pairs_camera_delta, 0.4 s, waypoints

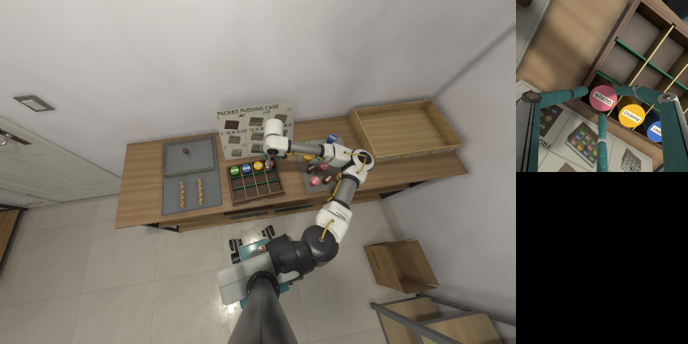R 66 -55 998, 1 40 92, -97 24 -10, 53, tips 0 -34 199, 29 16 199, -28 17 199. Base. Camera 980, 0 -39 -92

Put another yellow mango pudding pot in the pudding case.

position x=+162 y=-43 z=-4 rotation rx=-0.2 ry=+2.8 rz=+7.2 grip=+6 thumb thumb_x=+0 thumb_y=-2 thumb_z=+0 index index_x=+2 index_y=+1 index_z=+0 middle middle_x=-3 middle_y=+1 middle_z=+0 | base forward=+0 left=+0 turn_left=+0.0
